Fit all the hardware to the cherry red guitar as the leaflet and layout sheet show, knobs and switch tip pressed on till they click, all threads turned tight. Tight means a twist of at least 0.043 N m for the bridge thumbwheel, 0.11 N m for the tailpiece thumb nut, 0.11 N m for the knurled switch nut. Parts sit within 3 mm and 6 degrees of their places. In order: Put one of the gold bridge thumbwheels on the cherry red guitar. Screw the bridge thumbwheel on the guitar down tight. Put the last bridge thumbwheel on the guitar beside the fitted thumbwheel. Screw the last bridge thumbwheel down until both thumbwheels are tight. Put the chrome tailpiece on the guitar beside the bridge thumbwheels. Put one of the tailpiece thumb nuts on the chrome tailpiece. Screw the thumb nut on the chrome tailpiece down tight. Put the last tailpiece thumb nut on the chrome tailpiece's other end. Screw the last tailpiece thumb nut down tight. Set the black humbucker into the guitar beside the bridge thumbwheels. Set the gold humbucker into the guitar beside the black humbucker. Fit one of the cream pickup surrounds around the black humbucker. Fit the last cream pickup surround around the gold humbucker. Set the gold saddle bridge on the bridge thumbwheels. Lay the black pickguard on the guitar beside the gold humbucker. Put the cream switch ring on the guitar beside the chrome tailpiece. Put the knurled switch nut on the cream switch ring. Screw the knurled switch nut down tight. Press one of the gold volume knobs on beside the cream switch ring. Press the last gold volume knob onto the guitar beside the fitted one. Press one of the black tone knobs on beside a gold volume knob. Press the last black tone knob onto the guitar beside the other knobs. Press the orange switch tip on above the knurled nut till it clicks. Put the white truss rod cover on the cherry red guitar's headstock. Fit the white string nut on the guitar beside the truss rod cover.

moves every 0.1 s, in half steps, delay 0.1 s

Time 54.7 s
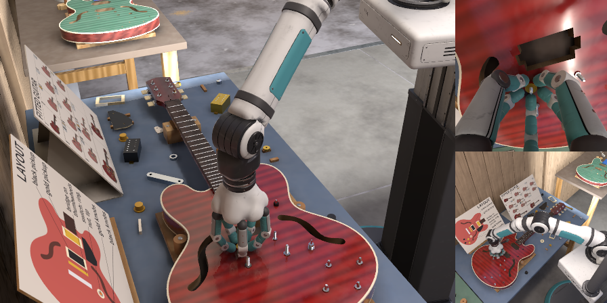C534 R499681435500600500564500423021t500481647i518494646m511515647r489515647l482494646e554558497

R502498504498514501500t500504500i497501500m497496500r503497500l503501500
R504496503500532500500t500505500i496501500r503496500l504501501
R504496503500550500500
R501498502500574500500t500501500i499500500m498498499r501498499l501500500
R502498504500594500500t500504497i496502497m496495496r504495496l504502496
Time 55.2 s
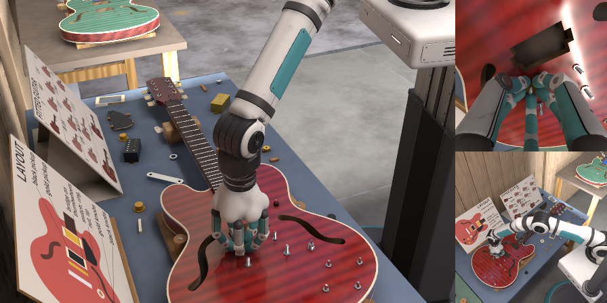C534 R499681435500600500545500411015t500485647i515495646m509512647r491513647l485495647e554558497

R502498504500604500500t500507496i493503495m493491494r506492494l507503495
R502498504500604500500t500506496i494502496m494492494r505493495l506502496
R502500504500604500500t500503498i497501498m496495496r502495497l502500499
R502500504500606500500t500502499i497501499m496495497r503496498l503501499
R502500504500606500500t500503499i496501498m496495497r503495497l503501498
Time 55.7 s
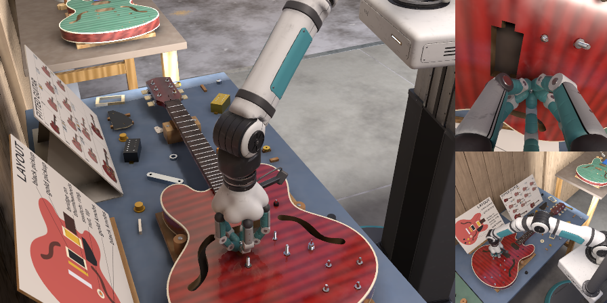C534 R499681434500600500457500410007t500488645i511496644m507509645r494509644l489496644e554558497

R503500505500604500500
R503500505500604500500
R503502505499604498500
R502502504499606498500
R504502503500606500500
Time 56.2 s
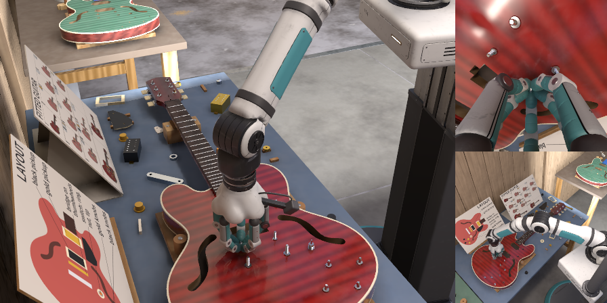C534 R499681435500600500401500484007t500488645i511496644m507509645r494509645l489496644e554558497

R504502503500604500500
R504502503500604500500
R504502503500606500500
R504502503500606500500
R504502503500604500500
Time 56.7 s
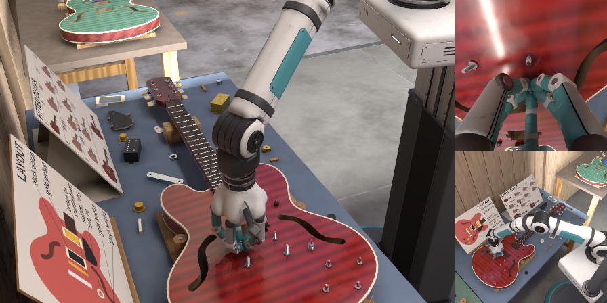C534 R499681435500600500431500573007t500488645i511496644m507509645r494509645l489496644e554558497

R504502503500604500500
R504502503500604500500
R504500503500600500500
R504500503500582500500
R503500501500558500500
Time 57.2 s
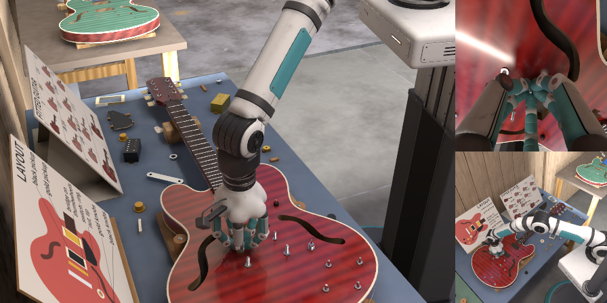C534 R499681435500600500519500598007t500488645i511496644m507509645r494509645l489496644e554558497

R503500501500530500500
hold
hold
R503500501498494501500
R501500502498488501500t500501499i498501499m497497498r502497498l502501499
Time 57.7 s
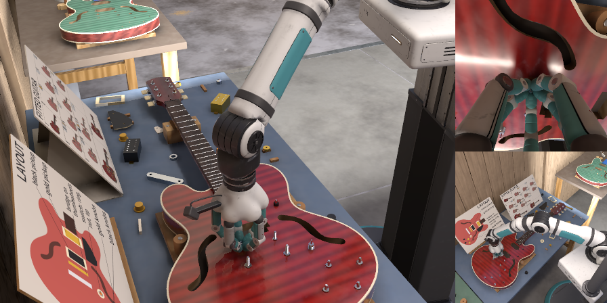C534 R499681435500600500545500589007t500488645i511496644m507509645r494509645l489496644e554558497

R501500502500474500500t500497500i502500501m501501500r499501500l498499501
R503498501500456500500t500494502i506498503m504505502r496505502l494498503
R503494501500428500500t500493502i507498503m505506502r496506502l493498503
R502492504500404500500m505507502
R502490504500394500500m503504501
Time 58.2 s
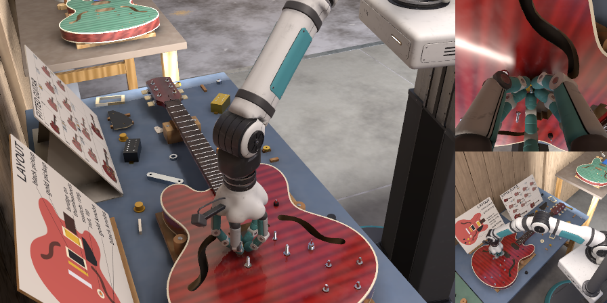C534 R499680435500600500513500599016t500483646i515495646m509512646r491512646l485495646e554558497

R502490504500392500500
R501494502500392500500
R503496501500392500500
R504498503500392500500
R502498504500394500500m499499500
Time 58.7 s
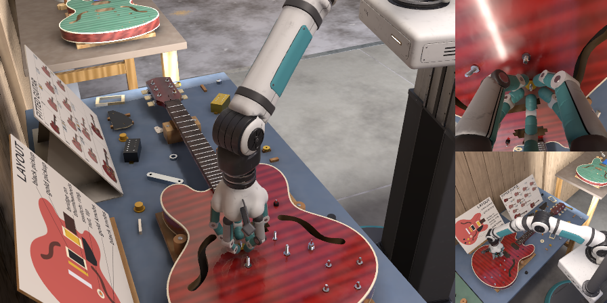C534 R499679435500600500425500566022t500481647i518494647m512516647r489515647l482494647e554557497

R502498504500394500500
R501498502499392498500
R501500502499392498500
R502502504500392500500
R502502504498392501500
